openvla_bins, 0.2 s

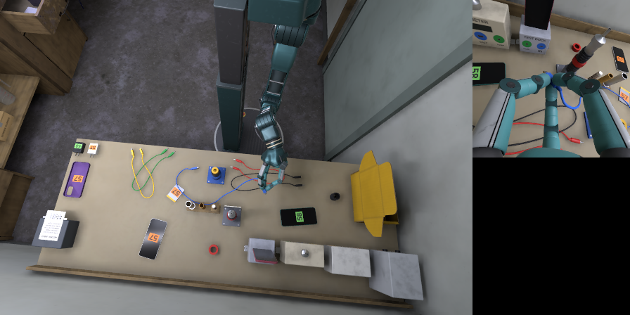R 111 110 899, -27 93 26, -90 -34 26, 5, tips 0 -11 152, 9 5 152, -9 5 152. Base. Camera 1072, 1 -30 -95

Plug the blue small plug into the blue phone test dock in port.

128 128 128 128 128 128 0 128 128 128 128 128 128 128 128 128 135 128 124
